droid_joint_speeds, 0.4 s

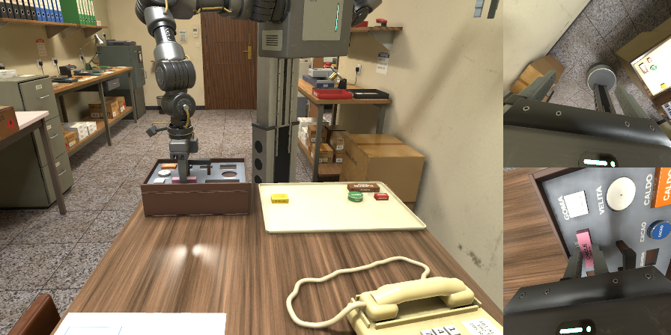R joints 67 90 -117 91 -40 -1 -145, 240 -666 111, 0 0 -100, -82 57 0, 19. L joints 142 31 -140 86 -77 44 130, 538 377 567, 0 0 -100, 0 -100 0, 110. Torso joints 912. Base. Camera 1045 -1031 489, -74 56 -37, 60 80 0

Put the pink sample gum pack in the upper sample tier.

[-0.02, -0.03, -0.02, -0.03, 0.04, 0.01, 0.01, 0.90, 0.00, 0.00, 0.00, 0.00, 0.00, 0.00, 0.00, 0.00, 0.000, 0.000, 0.000, 0.000]
